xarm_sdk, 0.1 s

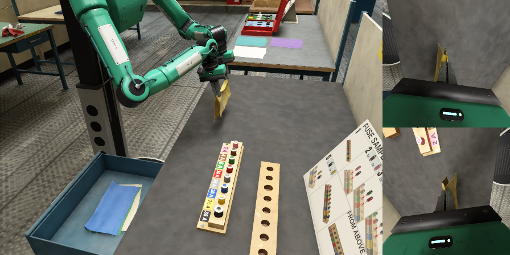R 521 -69 992, 25 -1 -97, -97 3 -25, 2. L 527 131 991, 26 -1 -96, 96 -4 26, 2. Base. Camera 721 -1204 1555, -23 81 -54, 97 26 -3
right.set_servo_cartesian([521.0, -68.9, 992.3, -165.4, -0.1, -91.6])
right.set_gripper_position(19)
left.set_servo_cartesian([526.7, 131.3, 991.4, 164.8, -0.1, 87.6])
left.set_gripper_position(15)
base.move(0.0, 0.0, 0.0)

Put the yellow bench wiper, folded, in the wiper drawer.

right.set_servo_cartesian([521.9, -68.8, 991.9, -165.4, -0.2, -91.7])
right.set_gripper_position(0)
left.set_servo_cartesian([527.6, 131.5, 990.9, 164.8, 0.0, 87.6])
left.set_gripper_position(0)
base.move(-27.9, -36.0, -0.3)
